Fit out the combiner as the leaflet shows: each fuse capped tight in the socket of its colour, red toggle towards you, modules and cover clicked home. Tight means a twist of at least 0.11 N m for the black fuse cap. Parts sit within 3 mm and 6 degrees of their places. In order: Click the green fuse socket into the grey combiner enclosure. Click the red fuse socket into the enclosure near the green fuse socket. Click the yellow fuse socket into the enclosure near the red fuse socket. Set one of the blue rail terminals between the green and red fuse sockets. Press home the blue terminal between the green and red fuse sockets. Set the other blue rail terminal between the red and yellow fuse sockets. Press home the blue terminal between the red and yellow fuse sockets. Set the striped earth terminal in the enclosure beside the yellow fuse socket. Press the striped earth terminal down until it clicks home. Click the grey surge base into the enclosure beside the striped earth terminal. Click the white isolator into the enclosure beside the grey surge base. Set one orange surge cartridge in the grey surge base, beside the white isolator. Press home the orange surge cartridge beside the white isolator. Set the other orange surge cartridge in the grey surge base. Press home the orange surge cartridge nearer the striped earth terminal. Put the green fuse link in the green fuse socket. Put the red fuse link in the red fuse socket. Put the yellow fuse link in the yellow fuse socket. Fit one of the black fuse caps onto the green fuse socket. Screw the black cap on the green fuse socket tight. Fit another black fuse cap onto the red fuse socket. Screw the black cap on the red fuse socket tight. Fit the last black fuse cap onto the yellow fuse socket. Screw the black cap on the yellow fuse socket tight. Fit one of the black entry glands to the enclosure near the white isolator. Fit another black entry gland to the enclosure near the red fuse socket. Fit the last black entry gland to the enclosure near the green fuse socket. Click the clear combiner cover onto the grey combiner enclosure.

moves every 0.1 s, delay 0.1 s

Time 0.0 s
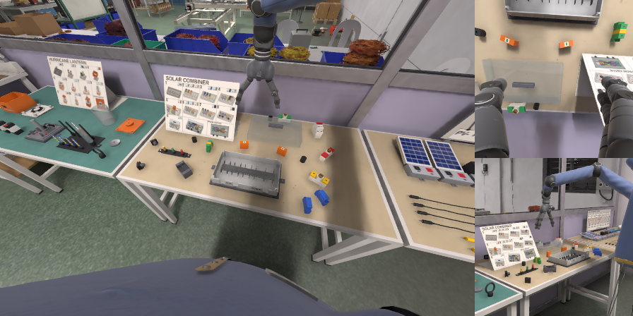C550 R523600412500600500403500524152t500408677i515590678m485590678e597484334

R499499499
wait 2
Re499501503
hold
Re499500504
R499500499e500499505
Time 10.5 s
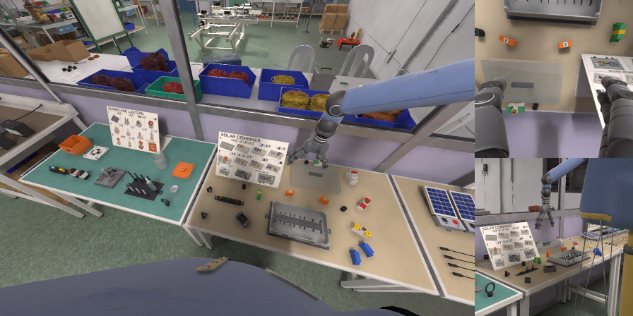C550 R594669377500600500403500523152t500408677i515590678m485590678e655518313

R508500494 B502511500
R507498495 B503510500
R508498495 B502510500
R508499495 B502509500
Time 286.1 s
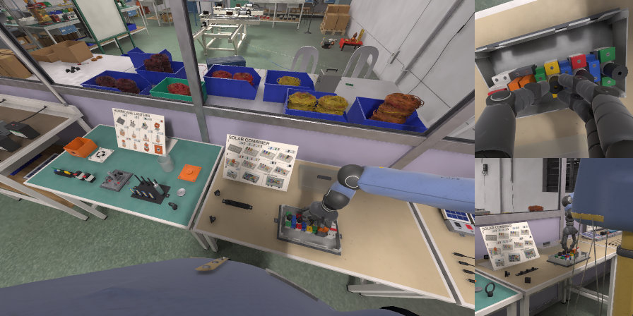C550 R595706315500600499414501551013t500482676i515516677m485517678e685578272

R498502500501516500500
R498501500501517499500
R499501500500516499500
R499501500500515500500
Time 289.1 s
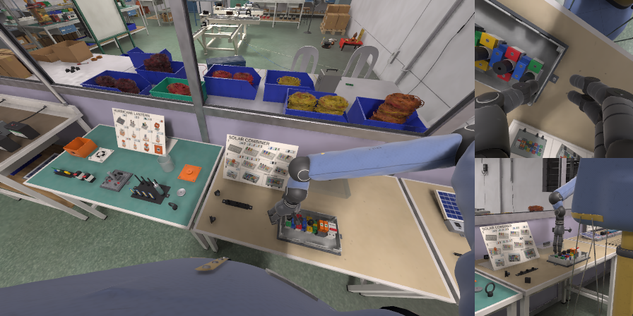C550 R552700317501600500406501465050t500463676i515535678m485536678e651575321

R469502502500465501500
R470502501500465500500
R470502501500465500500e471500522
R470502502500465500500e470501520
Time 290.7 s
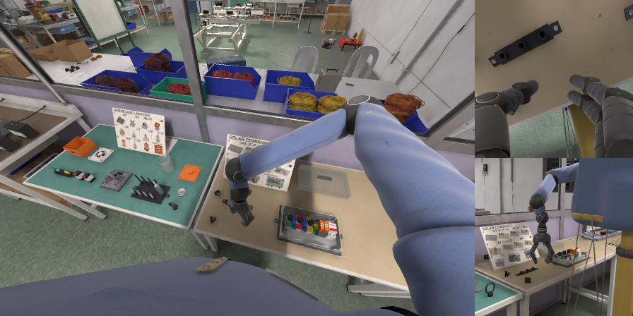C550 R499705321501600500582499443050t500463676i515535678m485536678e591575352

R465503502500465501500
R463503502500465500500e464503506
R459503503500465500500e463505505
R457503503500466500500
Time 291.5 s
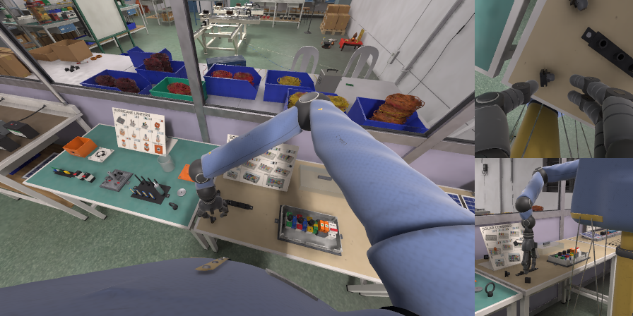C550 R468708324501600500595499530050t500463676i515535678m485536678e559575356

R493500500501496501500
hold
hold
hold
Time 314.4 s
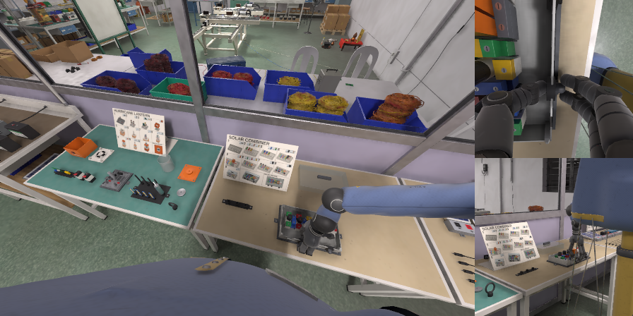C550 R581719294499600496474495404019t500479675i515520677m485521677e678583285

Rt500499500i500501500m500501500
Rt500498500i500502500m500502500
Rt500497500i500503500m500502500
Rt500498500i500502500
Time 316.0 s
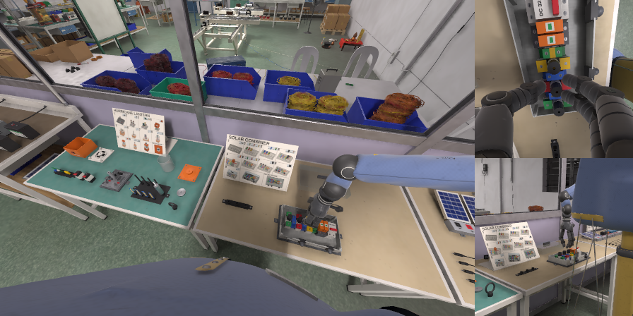C550 R591698324498600496455495411027t500475677i515524678m485524678e679564287

R519500555501516499500e495499509
R519500555502517499500e494500510
R518500555502518499500e492501513
R518499556502518499500e490500516
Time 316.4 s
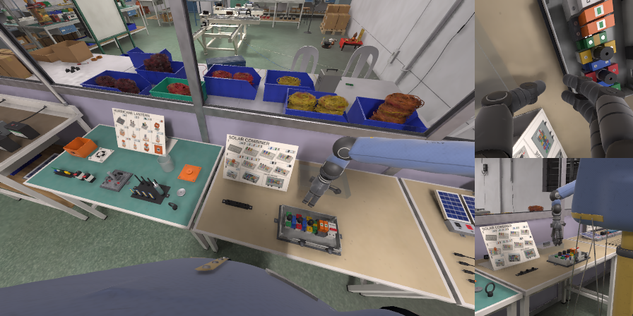C550 R599699349498600497434497425027t500475677i515524678m485524678e676563293

R519500555501517499500
R519500556501517498500
R519500555502517498500
R518500555502516499500e482506523
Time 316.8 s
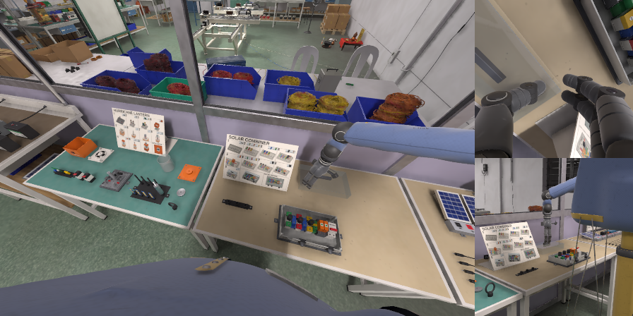C550 R608699374499600498416498446027t500475677i515524678m485524678e670564301

R518500555501515499500e478504527
R517500556501513498500e474506530
R513501556502511498500e472509530
R503501553502509498500e468510532
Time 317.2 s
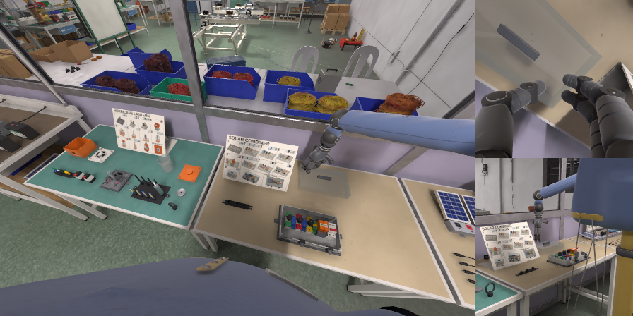C550 R616701399499600499406499465027t500475677i515524678m485524678e659567314

R491503547501506499500e463510534
R478504538
R468505529
R461507520
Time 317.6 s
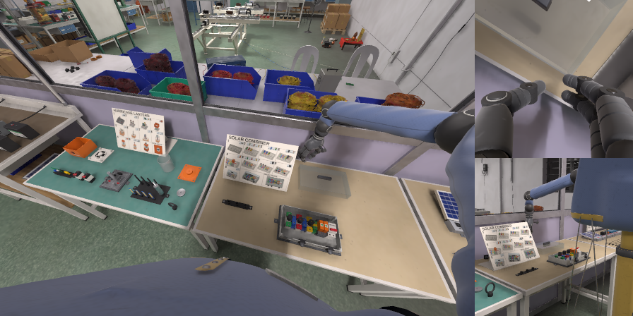C550 R611703418499600499404499473027t500475677i515524678m485524678e643570327

R459506516
R458506513501500499500
R457506512
R456505512
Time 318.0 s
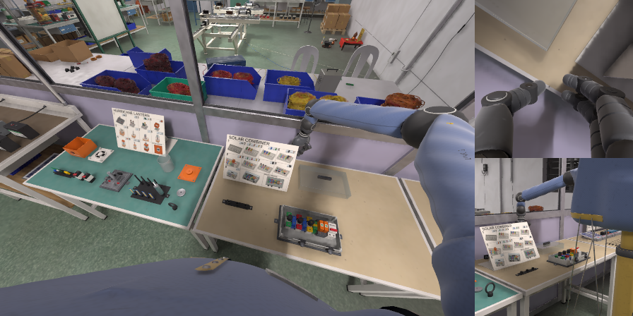C550 R593706425500600499404500473027t500475677i515524678m485524678e630575335

R456504511e466508518
R457504509e467507516
R457504509e466509515
R456504509e464510514
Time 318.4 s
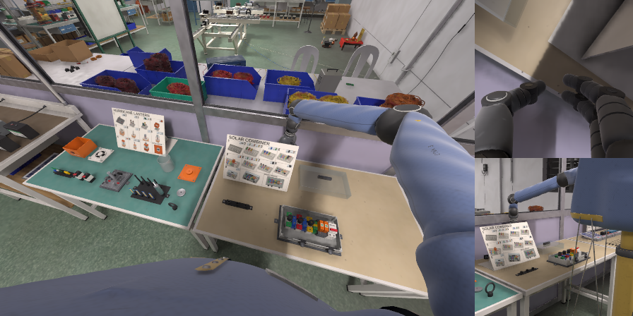C550 R575709430500600500404500473027t500475677i515524678m485524678e617577342

R456504509e462510514
R456504509
R456504508
R457502509
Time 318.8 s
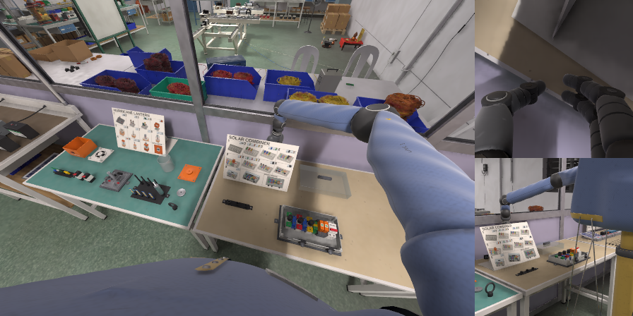C550 R555711434500600499404500473027t500475677i515524678m485524678e601581348

R457500510501498500500t500496500i500504500m500504500
R460499509501491500500t500491500i500509500m500508500
R463498508500482500500
R465496509500474500500
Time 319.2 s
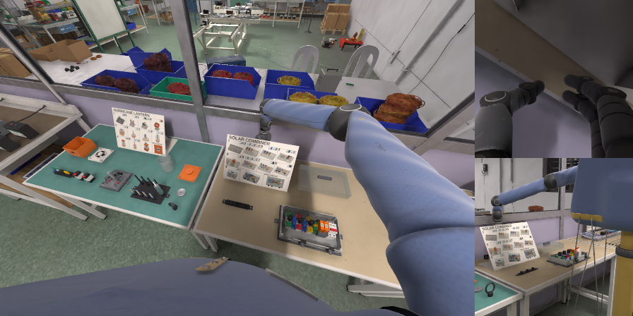C550 R538712439500600500407500463037t500469677i515529678m485529678e585582352

R466495510501469500500
R467494509501470500500
R469494508501474500500e457494506
R477495506501482499500e463497504
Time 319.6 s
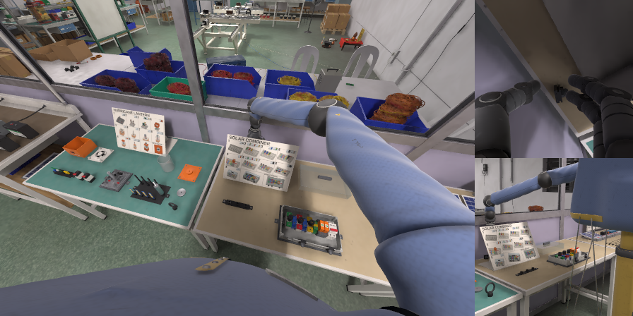C550 R523710443500600500432499427044t500466677i515533678m485532678e568578355

R485496504501490499500
R492498501500496500500
hold
hold
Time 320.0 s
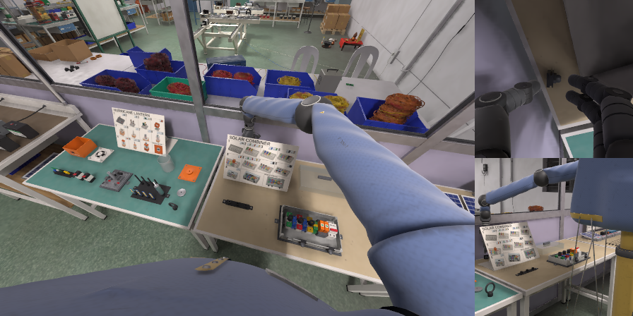C550 R518710445500600500443500418044t500466677i515533678m485532678e563578355

hold
hold
hold
R500499497
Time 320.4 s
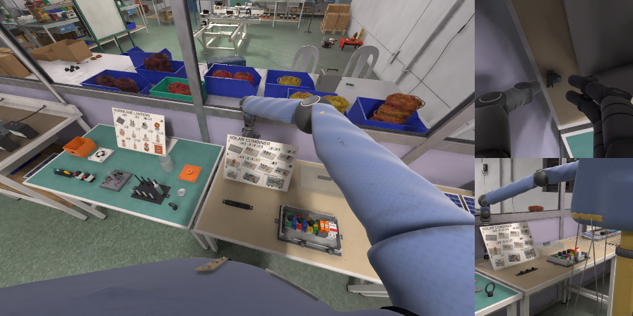C550 R518710445500600500442500418044t500466677i515533678m485532678e563578355

hold
hold
hold
R499504500500499500500
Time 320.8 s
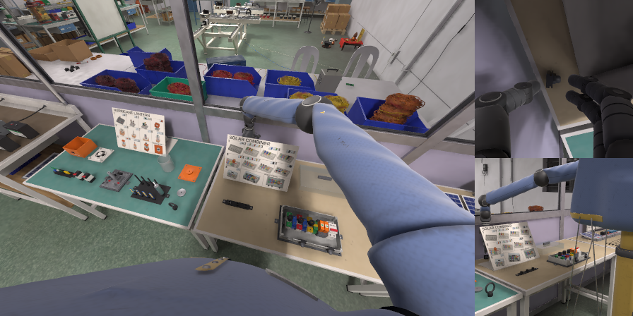C550 R518710445500600500442500418044t500466677i515533678m485532678e563578355

R500510500t500503500i500497500m500498500
R499518500t500504499i500498500
R499522500t500502500i500498500
R499519500t500504499i500498500m500497500
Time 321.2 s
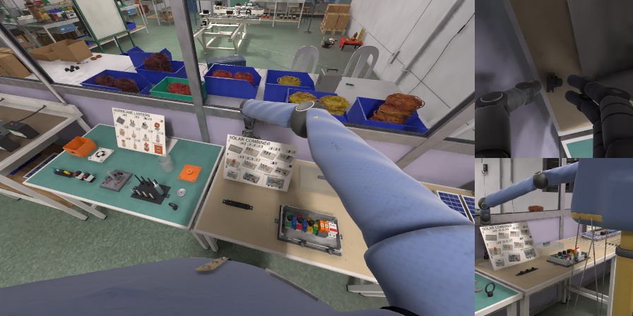C550 R518718445500600499443499418040t500469676i515531678m485531678e558584354

R500512499t500499500i500499500m500499500
R499505498t500499500
Rm500501500
R500499498501500500500
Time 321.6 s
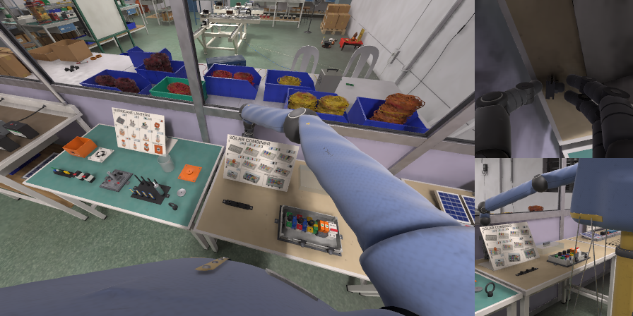C550 R518721445500600500443500418039t500469676i515530678m485529678e555587353

Rt500503500i500496500m500496500
Rt500511500i500489500m500488500
Rt500511500i500489500
Rt500501500i500499500m500499500
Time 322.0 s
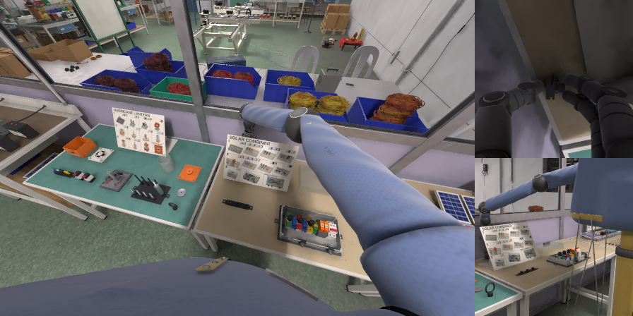C550 R518721446500600500443500418023t500476676i515522678m485522678e556587353

Rt500503499i500498499m500498499
Rt500508497i500495498m500495498
Rt500512496i500491497m500491497
hold
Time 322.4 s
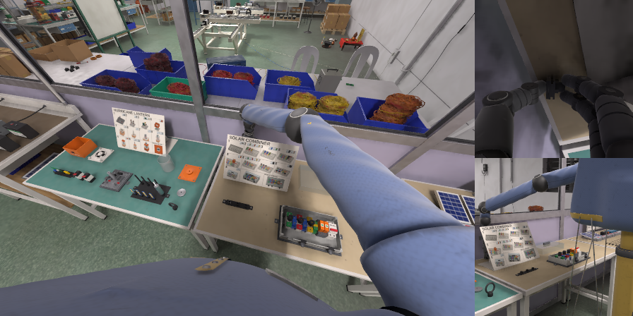C550 R518721446500600500443500418020t500479676i515521677m485521678e556587353

Ri500492498m500491497
hold
Rm500491497
hold
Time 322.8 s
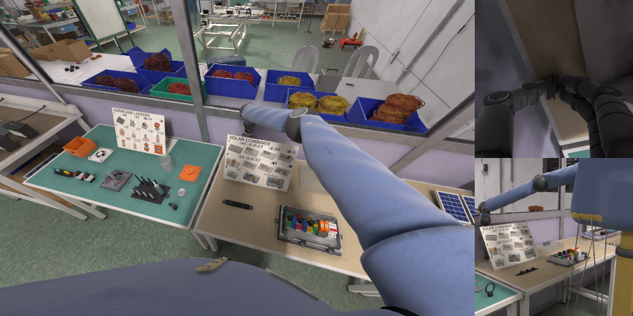C550 R518721445500600500443500418019t500479675i515520677m485521678e556587353

hold
R500491498
R501484497
R509479494500504500500
R518478491500510500500
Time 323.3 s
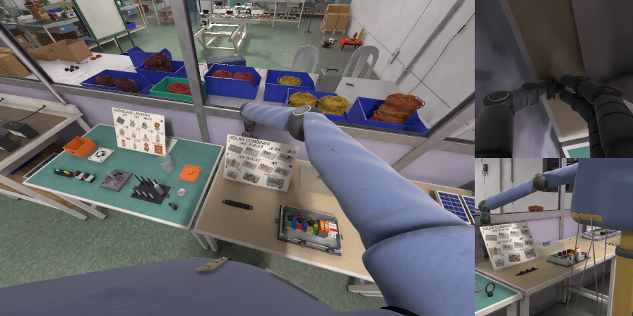C550 R519717445500600500442500418019t500479675i515520677m485521677e563582354

R528484489500521500500
R534493487499531500500
R537498487499534501500
R537498488499533501500e536507492
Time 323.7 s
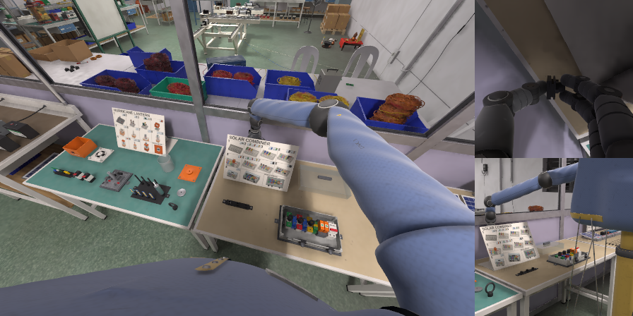C550 R532712441500600500417501444019t500479675i515520677m485521677e583582352

R540496488499524500500
R542495487500513500500
R544494487500506500500
R547494487
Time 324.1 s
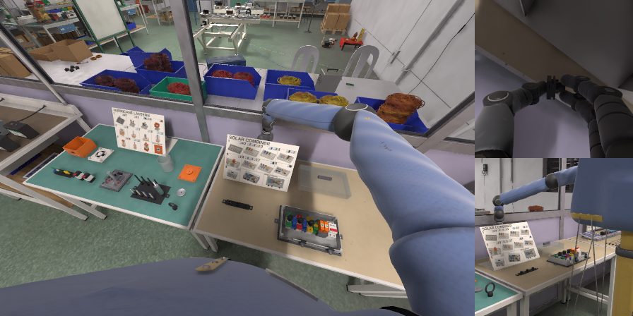C550 R550711436500600501404500472019t500479675i515520677m485521677e602581347

R547493488
R547493489
R547492489e530492488
R547492488
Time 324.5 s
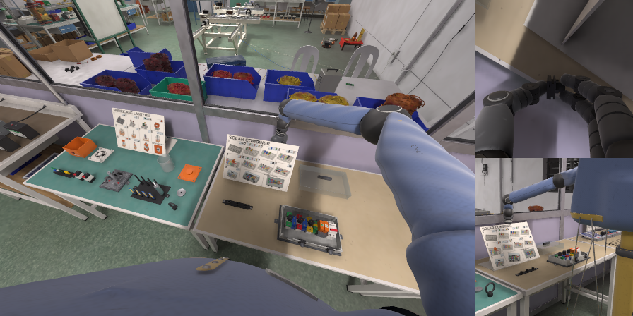C550 R571709431500600500404500473019t500479675i515520677m485521677e619577341

R546492487
R546492486
R546490486
R546489485
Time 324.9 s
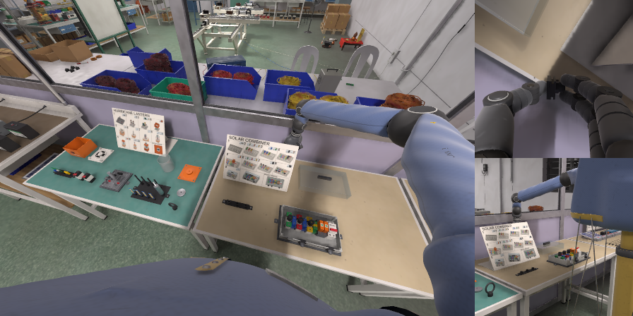C550 R592706426500600500404500473019t500479675i515520677m485521677e634574333

R545489483e527491483
R543489479499500500500e527489481
R535489472
R526489463500499500500
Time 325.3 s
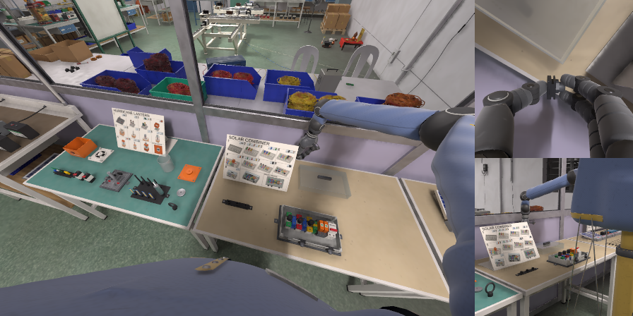C550 R612701418500600500404500473018t500479675i515520677m485519677e649569323

R510491452500495500500
R494492444499491500500
R480494443499489500500e525495473
R473496444498487501500e518495480
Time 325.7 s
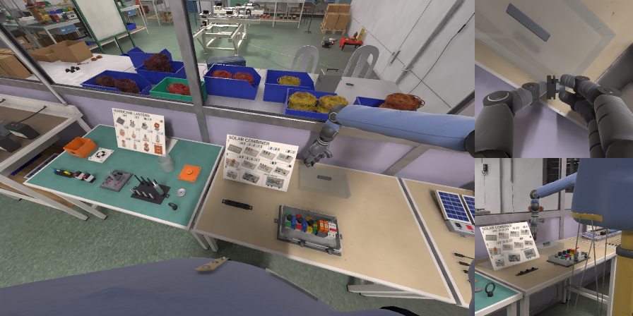C550 R614698397500600501407500464018t500479675i515520677m485519677e663565309

R471497445498485501500e515497482
R471496446498484501500e514499482
R471497444498483501500e512500484
R471497444498482501500e509498488
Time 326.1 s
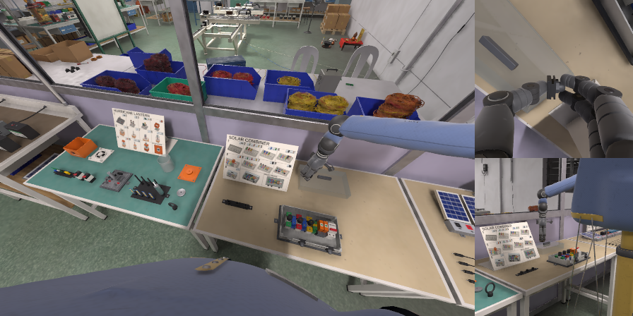C550 R603697372500600499418499443018t500479675i515520677m485519677e670564300

R471496444498482501500e508499489
R470496445498482501500e506502491
R471496445498481501500e504503493
R471497445498482500500e503503496
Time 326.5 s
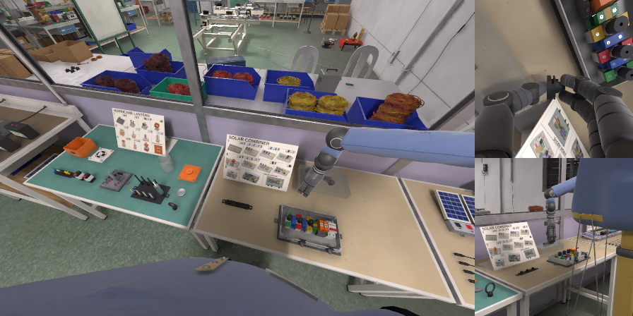C550 R591695348499600498436498423018t500479675i515520677m485519677e673563296

R471497445498483500500i500492497m500493498e502504498
R471496445498483500500e500505501
R471496444498485500500e497507504
R471497445498486500500e496508507
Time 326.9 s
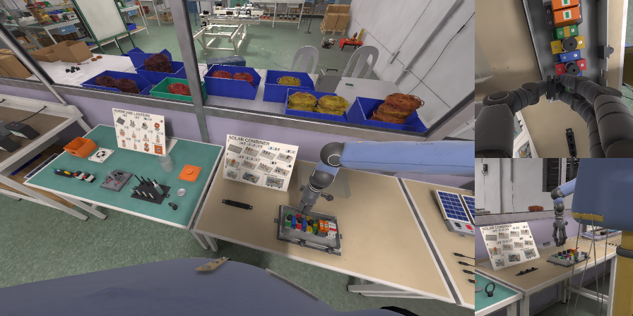C550 R579694324500600497459497409018t500479675i515520677m485519677e672565298

R472501446498488500500e492513510
R474508448498490500500e490520511
R481522462499494500500e491526507
R489533478e495530500
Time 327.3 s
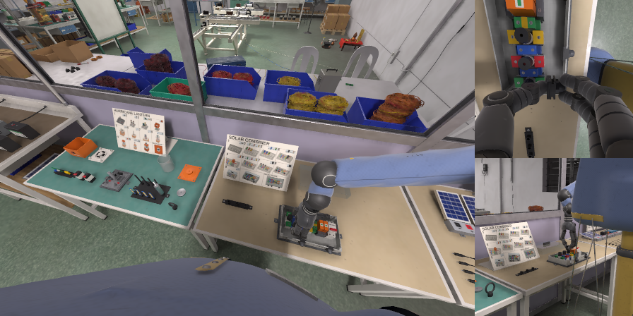C550 R568697301501600495475496403018t500479675i515520677m485519677e667573304

R494529490e500524495
R498519496
R499508499
hold
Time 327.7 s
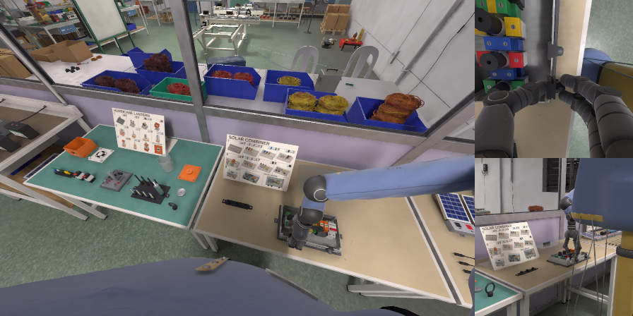C550 R566708297501600495475495403018t500479675i515520677m485519677e665581304

hold
hold
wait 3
R498499500
hold
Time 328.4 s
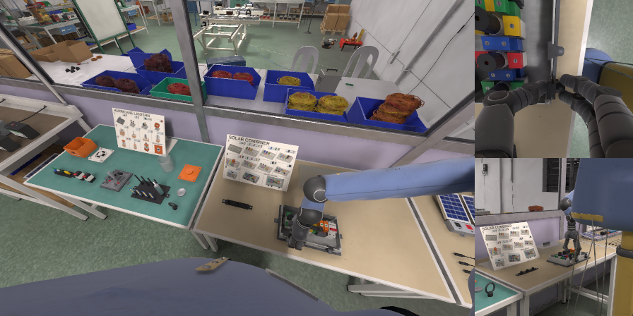C550 R566708297501600495475495403018t500479675i515520677m485519677e665581304

R499498500
hold
hold
R499500500499500501500
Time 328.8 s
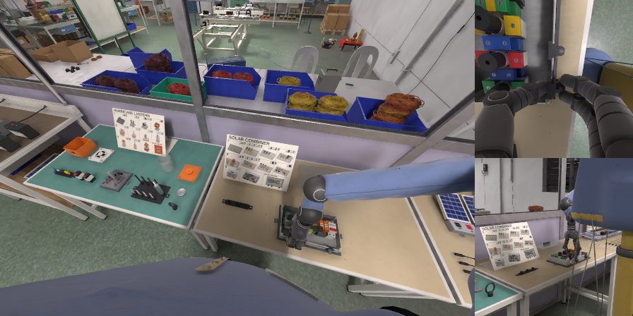C550 R566708297501600495475495403018t500479675i515520677m485519677e665581304

R498502500498500503500
R499503500
R499503499
R498504499500501501500
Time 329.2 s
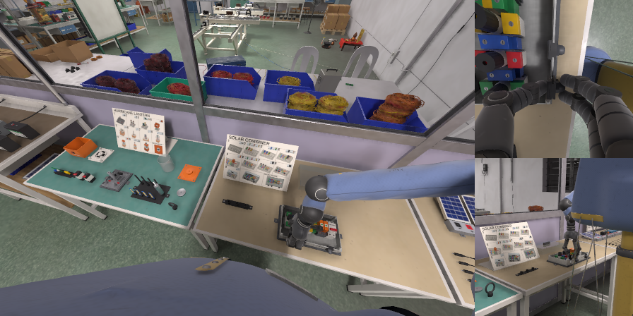C550 R566709298498600493475493403018t500479675i515520677m485519677e667582301

R498504499
R499504500500500500500
R499504500
R499504500
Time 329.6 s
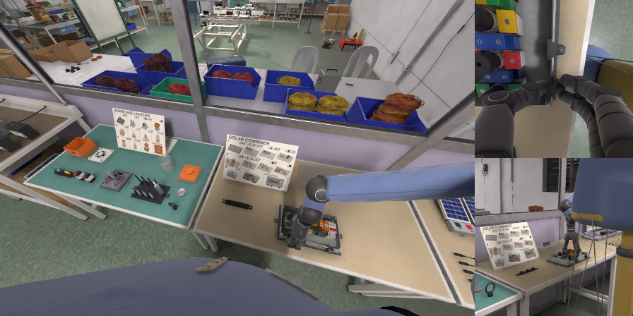C550 R566712298497600492475492404018t500479675i515520677m485519677e667584300

R499504500
R499504499
R499504499
R499504500
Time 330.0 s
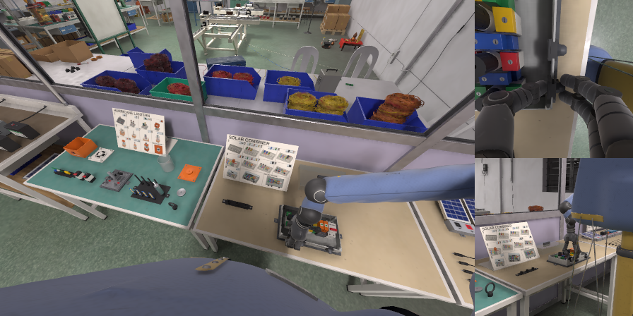C550 R566714298497600493475492404018t500479675i515520677m485519677e667585300

R499504500
R499504499
R499504499
R499503500
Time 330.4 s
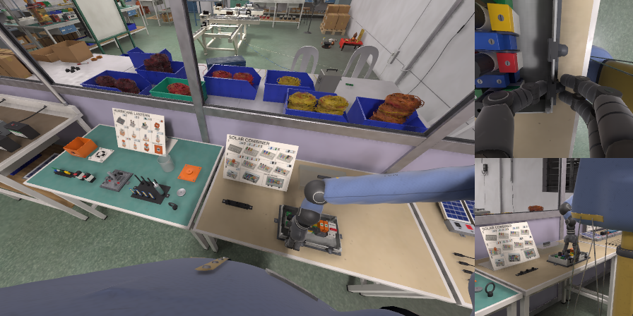C550 R566716298497600492475492404018t500479675i515520677m485519677e667587299

R499503500
R499503499
hold
hold
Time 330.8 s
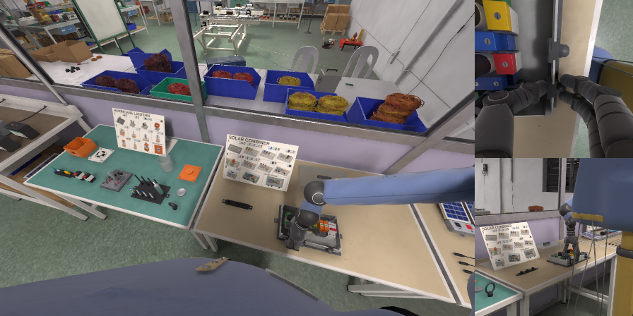C550 R566718298497600493475492404018t500479675i515520677m485519677e667588299

R499499499t500504499i500496499m500496499
R499498499t500499500i500499500m500499500
Rt500499500i500502500m500502500
Rt500498500i500503500m500503500
Rt500498500i500503500m500503500
hold
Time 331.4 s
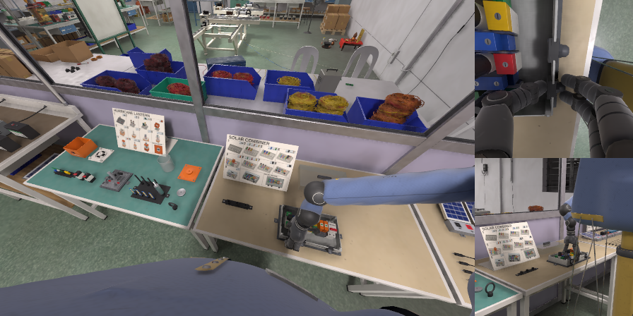C550 R566718298497600493475492404023t500477676i515522678m485522678e667587299

Ri500502500m500502500
hold
R499498500
R499493500t500499500m500501500
R499485500t500498500i500501500m500502500e504488500
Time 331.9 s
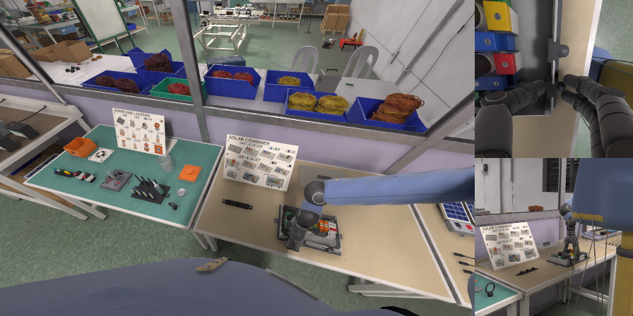C550 R566717298497600493475492404026t500476676i515524678m485524678e667587299

R500472501e505479501
R503462504t500494501i500505501m500505501e508471499
R511458513t500492501i500508501m500507501
R520460524i500507500m500506500
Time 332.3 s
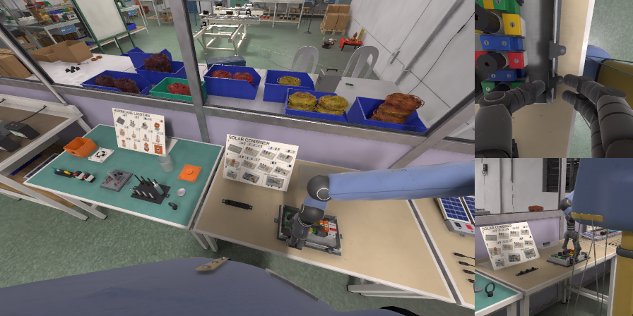C550 R568704299497600493475493404033t500472676i515527678m485527678e671575299

R528473535m500504500
R534488541500500499500e518478478
R536496544501500499500e515484480
R535498545502499499500e512488483
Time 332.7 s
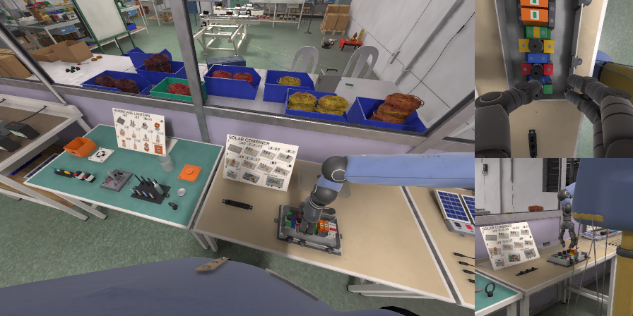C550 R581695315497600493475493404043t500466677i515532678m485532678e677565291

R536498544e509490486
R536498543502500499500e507491489
R536499543e505493492
R536498544502500499500
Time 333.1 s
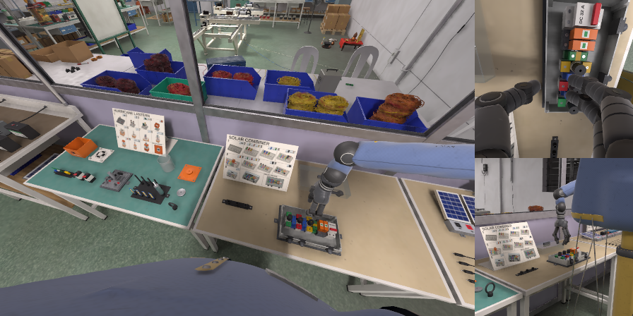C550 R597694335498600495475494403044t500466677i515533678m485532678e680560287

R535498544503500499500
R535499544503500499500
R536499543e498496504
R536499543502500498500e495496509
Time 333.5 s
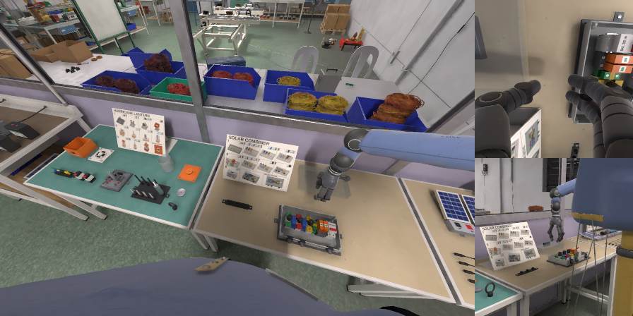C550 R614695355498600497475496403044t500466677i515533678m485532678e679559287

R536498544503499498500e494498511
R535498543
R531498538502500499500
R526498532
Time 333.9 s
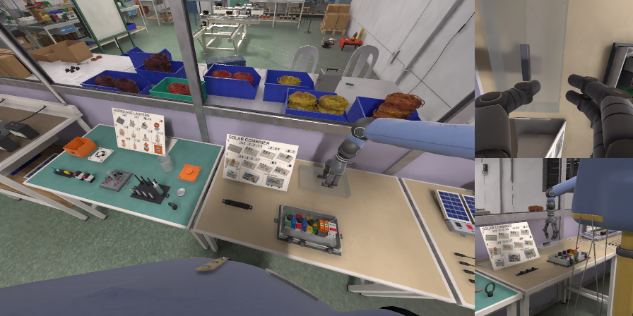C550 R630694375499600499476498403044t500466677i515533678m485532678e676557292

R518498522
R510498513
R504498505
hold
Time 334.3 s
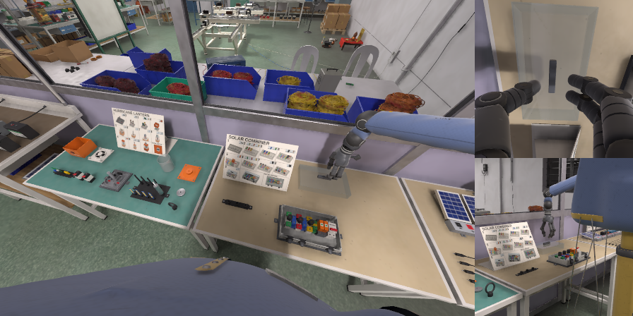C550 R637694383499600499476499403044t500466677i515533678m485532678e675557294

hold
hold
R498506500
R497514500t500504500i500496500m500495500
